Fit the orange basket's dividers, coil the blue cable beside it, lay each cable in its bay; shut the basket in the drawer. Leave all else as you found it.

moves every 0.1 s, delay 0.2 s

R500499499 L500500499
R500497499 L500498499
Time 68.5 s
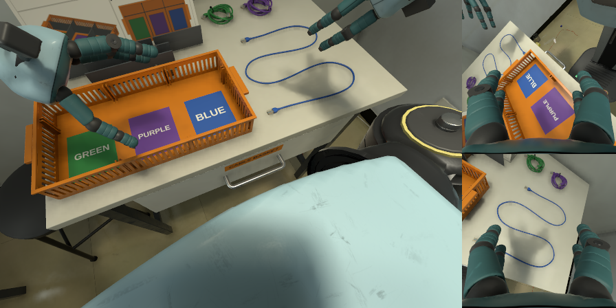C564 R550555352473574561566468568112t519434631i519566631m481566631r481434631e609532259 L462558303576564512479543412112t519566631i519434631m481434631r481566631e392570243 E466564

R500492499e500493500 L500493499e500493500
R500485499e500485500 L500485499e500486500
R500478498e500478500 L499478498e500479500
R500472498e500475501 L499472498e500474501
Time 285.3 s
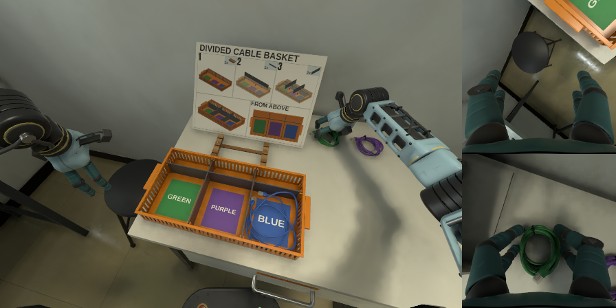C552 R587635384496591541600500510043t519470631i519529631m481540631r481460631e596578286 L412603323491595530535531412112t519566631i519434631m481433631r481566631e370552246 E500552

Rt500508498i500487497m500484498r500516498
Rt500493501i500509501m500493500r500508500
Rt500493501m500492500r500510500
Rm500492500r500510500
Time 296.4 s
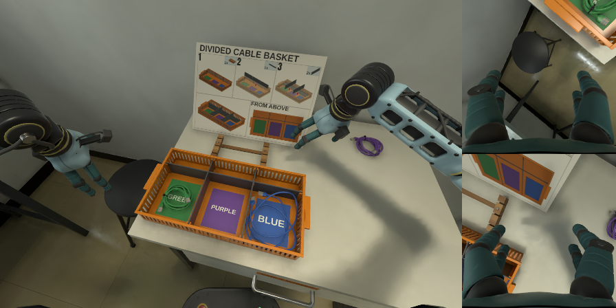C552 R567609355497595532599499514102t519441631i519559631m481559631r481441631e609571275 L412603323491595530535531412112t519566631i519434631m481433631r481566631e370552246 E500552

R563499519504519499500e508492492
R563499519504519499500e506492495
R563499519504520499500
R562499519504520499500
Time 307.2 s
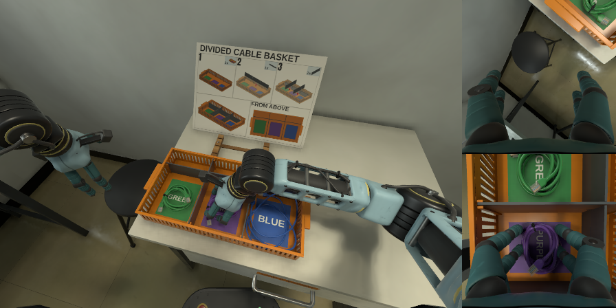C552 R488633310460591510524500597047t519468631i519532631m481531630r481467631e584591285 L412604323491595530535531412112t519566631i519434631m481433631r481566631e371552246 E500552

R502500499
hold
hold
hold
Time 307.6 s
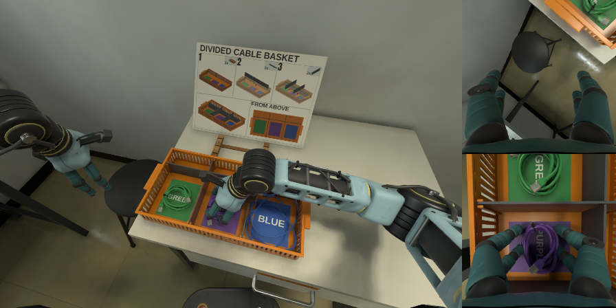C552 R488633310460591510524500597047t519468631i519532631m481532631r481468631e584591285 L412604323491595530535531412112t519566631i519434631m481433631r481566631e371552246 E500552

Rt500492500i500509500m500502500r500500499
Rt500480500i500521500m500516501r500486501
Rt500477500i500523500m500524500r500478501
R501499499m500524499r500478500
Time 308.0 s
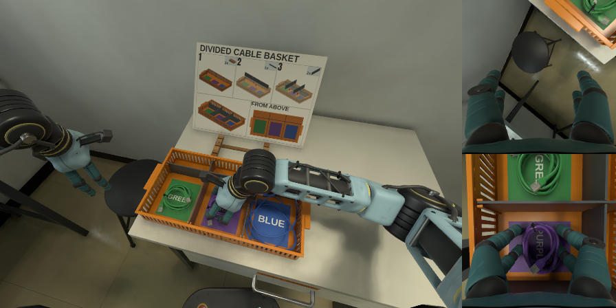C552 R488633310460591510524500597071t519455632i519543632m481541632r481460631e584591285 L412604323491595530535531412112t519566631i519434631m481433631r481566631e371552246 E500552

Rm500514498r500485499
Rm500504499r500494499
Rm500499500
Rr500501500
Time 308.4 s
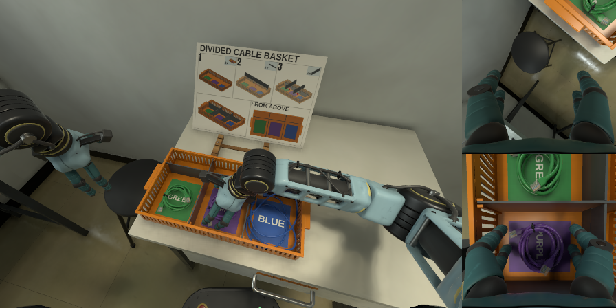C552 R488633310460591510524500597095t519444631i519555631m481556631r481444631e584591285 L412604323491595530535531412112t519566631i519434631m481433631r481566631e371552246 E500552

hold
Rm500499500
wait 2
R501497499t500493500i500508500m500507500r500493500
R501494499
R501491499i500506500
R501489499
R500488500
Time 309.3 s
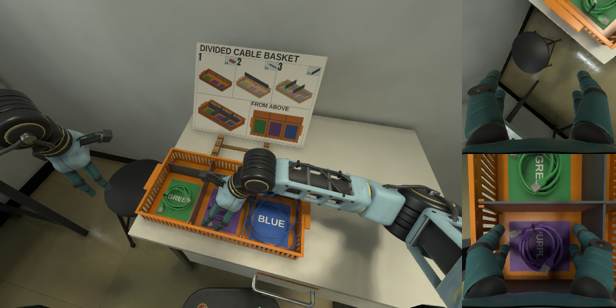C552 R488632310460591510524500597108t518437631i519562631m481562631r481438631e584591285 L412604323491595530535531412112t519566631i519434631m481433631r481566631e371552246 E500552

R500487500
R501485500
R501482499
R501479499
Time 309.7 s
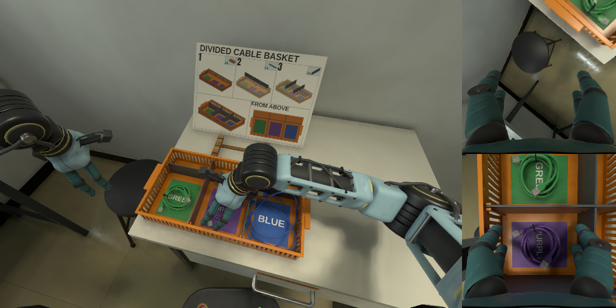C552 R488627310460591510524500597110t518437631i519563631m481563631r481437631e584589286 L412604323491595530535531412112t519566631i519434631m481433631r481566631e371552246 E500552

R500477499e498490509
R500472499
R501468499
R501469499
